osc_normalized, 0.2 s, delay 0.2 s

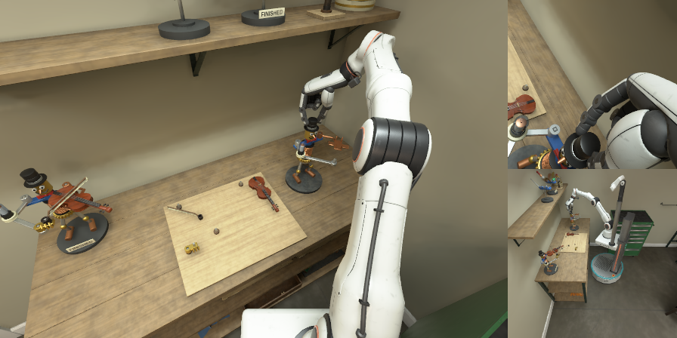R 767 -67 320, -2 -1 -100, 52 85 -2, 4, tips 2 48 176, 40 82 178, 10 63 98, -14 59 89, -31 57 80. Base. Head 0 45. Camera 24 156 803, 71 0 -71, 0 -100 0

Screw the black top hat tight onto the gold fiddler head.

[0.000, 0.000, 0.000, 0.000, 0.000, 0.000, 1.00, 0.026, -0.008, -0.007, -0.027, 0.013, -0.001, 0.000, 0.000, 0.000, 0.000, 0.000, 0.000, 0.000, 0.000, 0.000, 0.000, 0.000, 0.000, 0.000, 0.000]
